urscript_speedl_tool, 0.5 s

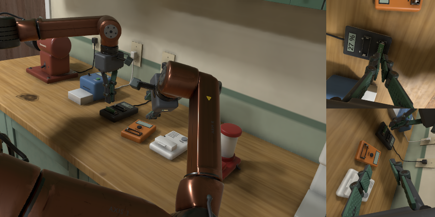R 5 403 837, -21 64 74, -17 -77 62, 49. L -154 481 1037, 3 100 3, -63 5 -78, 6. Camera 1468, 5 44 90, 99 -11 0

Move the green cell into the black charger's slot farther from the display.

speedl(in_tool([0.000, 0.000, 0.000, 0.00, 0.00, 0.00]), a=5) # right
rq_move(164) # right
speedl(in_tool([-0.011, 0.080, -0.119, 0.58, 0.08, -0.02]), a=5) # left
rq_move(144) # left
